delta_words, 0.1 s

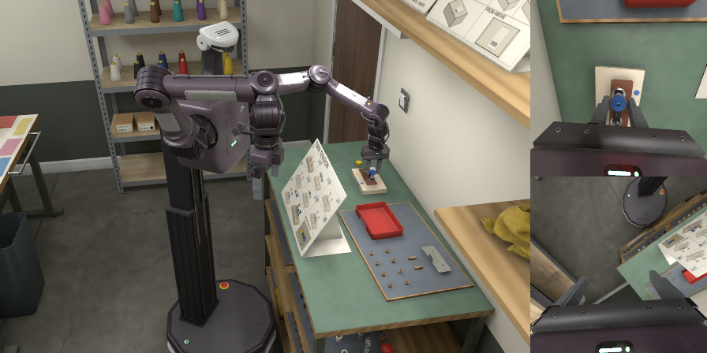R -3 741 1097, 0 100 0, 39 0 92, 110. L 460 1149 1793, 0 100 0, -99 0 -11, 33. Base. Camera 1238, -1 55 84, 100 1 0

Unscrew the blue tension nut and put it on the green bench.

R right 0 tipaway 0 L right 0 tipaway 0 close 12 B500500500
